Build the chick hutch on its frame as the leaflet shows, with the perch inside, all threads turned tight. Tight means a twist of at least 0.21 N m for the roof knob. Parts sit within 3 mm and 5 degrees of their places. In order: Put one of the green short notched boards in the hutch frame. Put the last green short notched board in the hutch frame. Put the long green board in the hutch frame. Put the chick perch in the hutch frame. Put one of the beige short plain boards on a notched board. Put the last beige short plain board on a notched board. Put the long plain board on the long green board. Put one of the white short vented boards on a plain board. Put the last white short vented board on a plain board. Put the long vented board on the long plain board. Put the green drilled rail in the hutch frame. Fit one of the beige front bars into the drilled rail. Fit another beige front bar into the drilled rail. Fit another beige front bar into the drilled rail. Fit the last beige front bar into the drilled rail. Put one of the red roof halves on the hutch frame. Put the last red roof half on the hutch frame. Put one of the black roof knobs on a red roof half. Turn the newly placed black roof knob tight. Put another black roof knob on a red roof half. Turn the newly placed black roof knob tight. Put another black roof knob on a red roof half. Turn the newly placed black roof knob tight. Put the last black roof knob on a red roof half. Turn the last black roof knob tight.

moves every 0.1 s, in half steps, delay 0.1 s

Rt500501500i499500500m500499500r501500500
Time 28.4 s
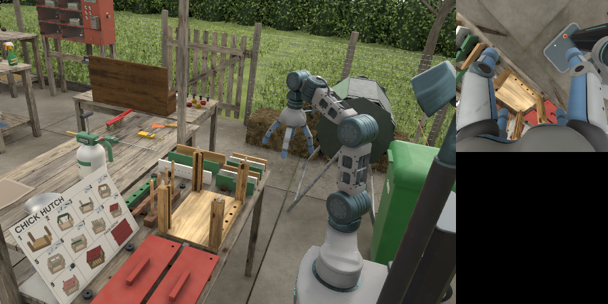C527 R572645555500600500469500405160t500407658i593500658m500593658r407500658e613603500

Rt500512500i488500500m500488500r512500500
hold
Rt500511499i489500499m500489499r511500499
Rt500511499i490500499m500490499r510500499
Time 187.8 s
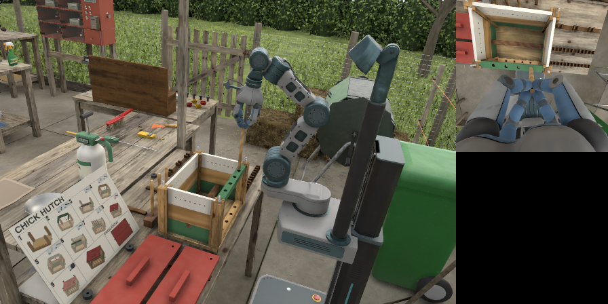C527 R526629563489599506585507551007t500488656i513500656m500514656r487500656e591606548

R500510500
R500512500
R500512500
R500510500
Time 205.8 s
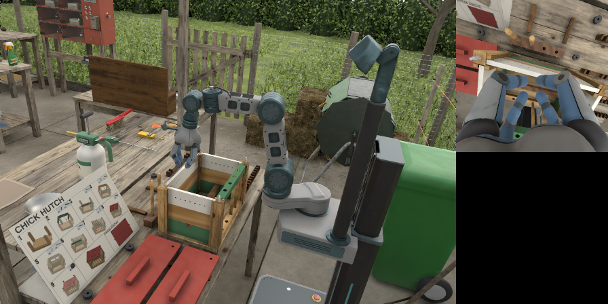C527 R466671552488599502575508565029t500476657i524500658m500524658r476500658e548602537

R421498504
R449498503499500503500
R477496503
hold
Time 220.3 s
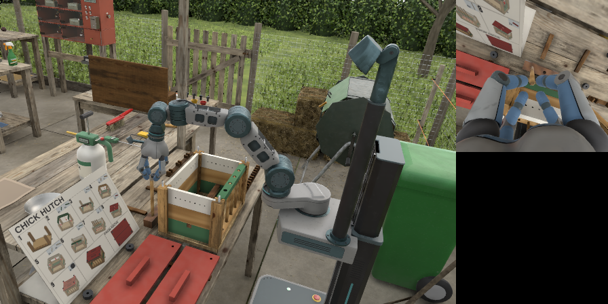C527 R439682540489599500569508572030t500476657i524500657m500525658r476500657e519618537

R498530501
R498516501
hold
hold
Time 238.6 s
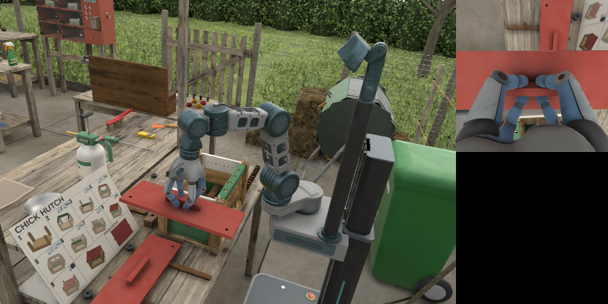C527 R478662476493600496463501593026t500477656i524500657m500522657r478500657e545603514

R496500624501566493500
R496500624501566493500
R497502626500566496500
R499504625500566496500
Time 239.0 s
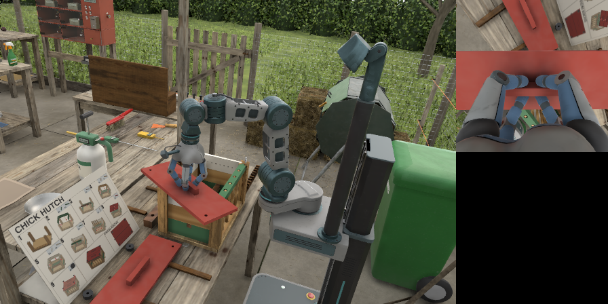C527 R478663503497600498511502599026t500477656i524500657m500522657r478500657e549601525

R498504623502564495500e501500522
R496502624503564497500t500524487i463499476r537499475
R498502623501564497500i463499476r537499475
R498504623502564499500i463499476r537499475
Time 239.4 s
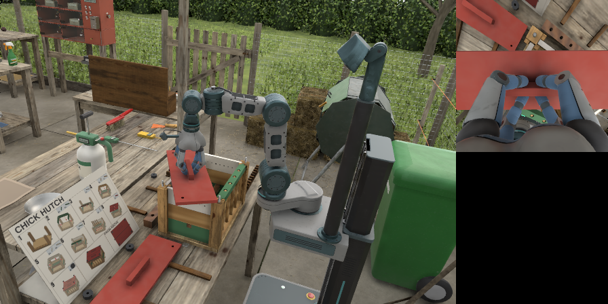C527 R477664531499600500558501582026t500477656i524500657m500522657r478500657e550601531

R497506617502560499500i463499476r537499475
R499508586500546500500i463499476r537499475
R499514557500530500500i463499475r537499474
R499510527503514501500i463499475r537499474
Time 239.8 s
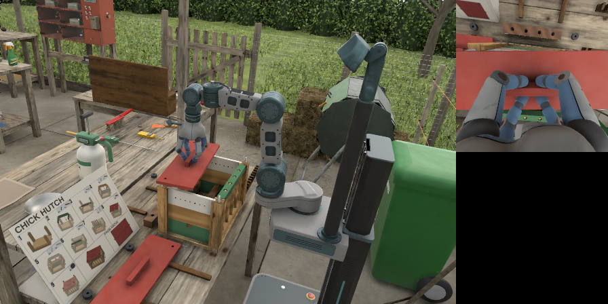C527 R477666555500600500587500550026t500477656i524500657m500522657r478500657e547601538

R499502507503504501500i463498475r537498474
Ri463498476r537498475
Ri463498476r537498475
Ri463498476r537498475
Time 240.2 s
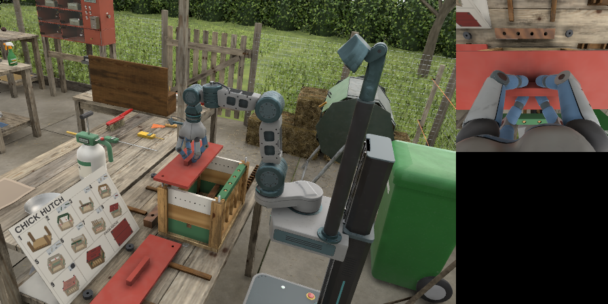C527 R477667558500600500590500544026t500477656i524500657m500522657r478500657e546601538

Ri463498475r537498474
Ri463498475r537498474
Ri463498475r537498474
Ri463498476r537498474
Ri463498476r537498474
Ri463498475r537498474
R502500499500502500500i463498475m501464475r537498474
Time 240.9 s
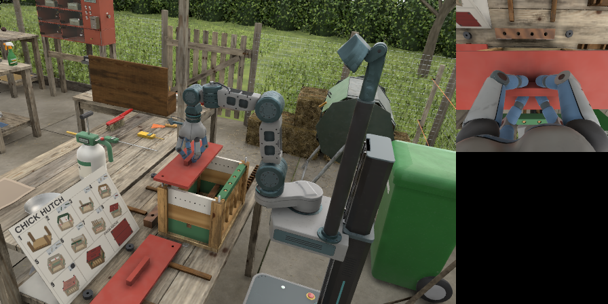C527 R477667558500600501590500544026t500477656i524500657m500522657r478500657e546601538

R502502499i463498475m501464475r537498474
R500504500500502500500i463498475m501464475r537498474
R500508500i463498475m501464475r537498474
R500510500i463498475m501464475r537498474
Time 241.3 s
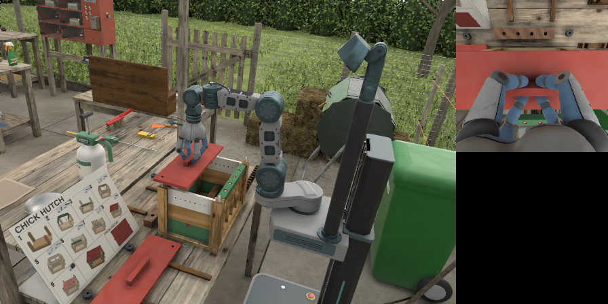C527 R477668558500600501590500543026t500477656i524500657m500522657r478500657e546601538

R502508499i463498475m501464475r537498474
R502508499t500523487i463498475m501464475r537498474
R500496500i463498476m501464475r537498474
Ri463498476m501464475r537498474
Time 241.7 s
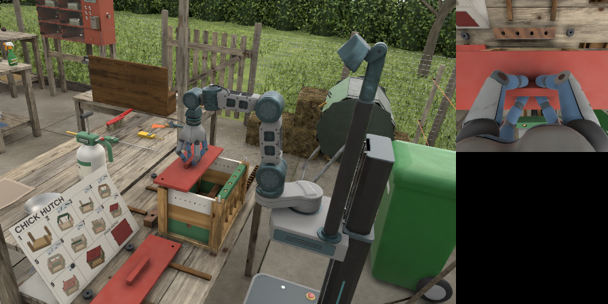C527 R477671558500600500590500543026t500477656i524500657m500522657r478500657e546601538

Ri463498475m501464475r537498474
Ri463498475m501464475r537498474
Ri463498475m501464475r537498474
Ri463497475m501464475r537497474
Ri463497475m501464475r537497474
Ri463497475m501464475r537497474
Ri463497475m501464475r537497474
Ri463497475m501464475r537497474
Ri463497475m501464475r537497474
Ri463497475m501464475r537497474
R499496503i463497475m501464475r537497474
R499498503i463497475m501464475r537497474
R501504502i463497476m501464475r537497474
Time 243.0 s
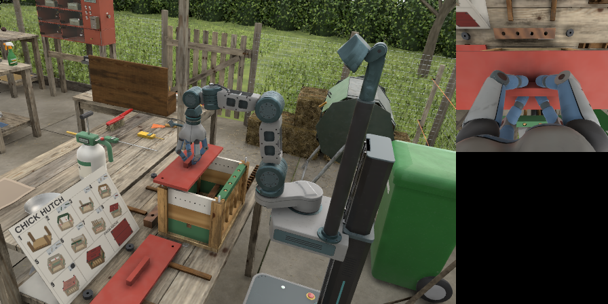C527 R477670558500600501590500543026t500477656i524500657m500522657r478500657e546601538

R501508502i463497476m501464475r537497474
R500510500i463497476m501464476r538497474
R500498500i463497476m501464476r538497474
Ri463497476m501464476r538497474
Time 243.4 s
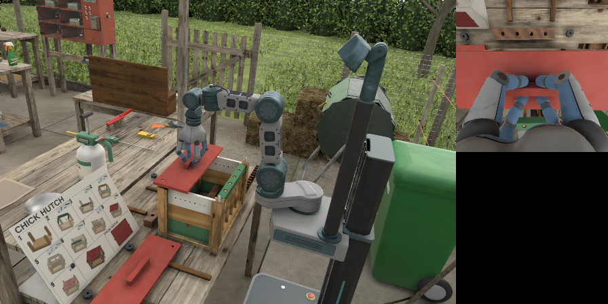C527 R477671558500600501590500543026t500477656i523500657m500522657r478500657e546601538

Ri463497476m501464476r538497474
Ri463497476m501464476r538497474
Ri463497476m501464476r538497474
Ri463497476m501464476r538497474
Ri463497476m501464476r538497474
Ri463497476m501464476r538497474
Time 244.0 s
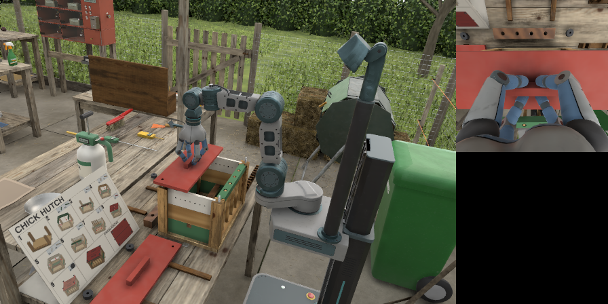C527 R477670558500600501590500543026t500477656i523500657m500522657r478500657e546601538

Ri463497476m501464476r538497474
Ri463497476m501464476r538497474
Ri463497476m501464476r538497474
Ri463497476m501464476r538497474
Ri463497476m501464476r538497474
R499498498i463497476r538497473
R499502498i463497476r538497473
R500506500i463497476m501465476r538497474
R500510500i463497476r538497473
R500512500i463497476r538497473
R502510499i464497476r538497473
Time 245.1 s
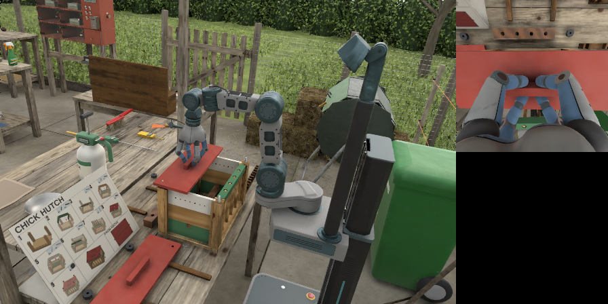C527 R477671558500600502590500543026t500477656i523500657m500522657r478500657e546601538

Ri464497476m501465476r538497473
R500498500500500500500i464497477m501465476r538497473
R500498500497500499500i464497477m501465476r538497473
Rt500522488i464497477m501465476r538497473
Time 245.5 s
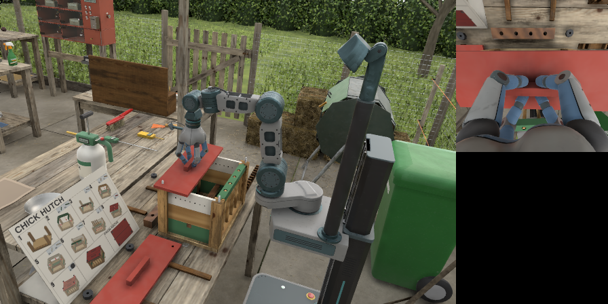C527 R477673558500600503590498543026t500477656i523500656m500522657r478500657e546601537

Ri464497477m501465476r538497473
Ri464496477m501465476r538497473
Ri464496477m501465476r538497473
R501496502496500502500i464496477m501465476r538497473
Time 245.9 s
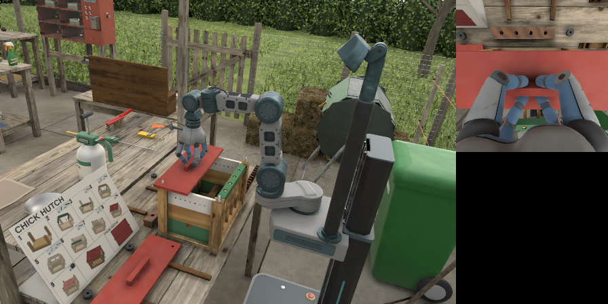C527 R477673558500600502590499543026t500477656i523500656m500522657r478500657e546602537

R501490502i464496477m501465476r538497473
R500482500i464496477m501465476r538496473
R500476500i464496476m501465476r538496473
R500474500i464496476m501465476r538496473
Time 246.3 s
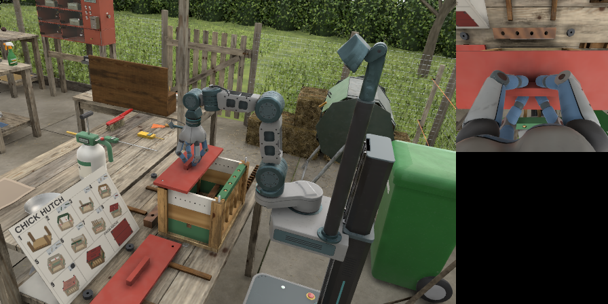C527 R477671558500600500590500543026t500477656i523500656m500522657r478500657e546601538

R500474500i464496476m501465476r538496473
R500478500i464496477m501465476r538496473
R500484500i464496477m501465476r538496473
Ri464496477m501465476r538496473
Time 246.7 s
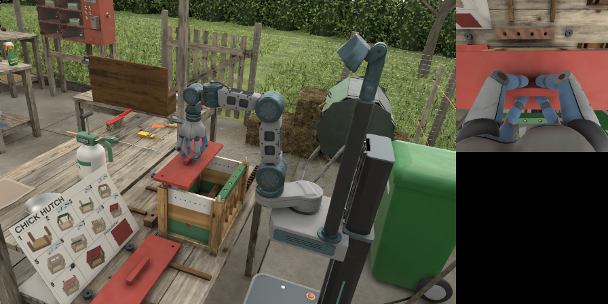C527 R477666558500600500590500543026t500477656i523500656m500522657r478500657e546601538

R500496500i464496477m501465476r538496473
Ri464496477m501465476r538496473
Ri464496477m501465476r538496473
Ri464496477m501465476r538496473
Ri464496477m501465476r538496473
Ri464496477r538496473
Ri464496477r538496473
R501500502i464496477r538496473
R501506502497500499500i464496477r538496473
R501508502495502498500i464496477r538496473
